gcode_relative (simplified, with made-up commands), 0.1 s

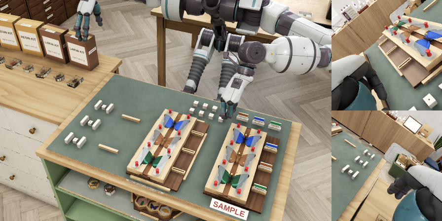R 540 -428 233, 0 0 -100, 100 0 0, 119, tips 21 -14 152, 30 130 154, 6 130 155. L 675 246 75, 1 4 -100, -99 14 0, 7, tips 24 -39 133, 26 -78 135, 8 -54 93. Base. Camera 1681 392 988, -69 -28 -67, -38 93 0

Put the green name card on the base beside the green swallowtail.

T2 G91 G1 X-6.4 Y22.8 Z-0.7 A-0.1 B-1.0 C1.6 S7.3
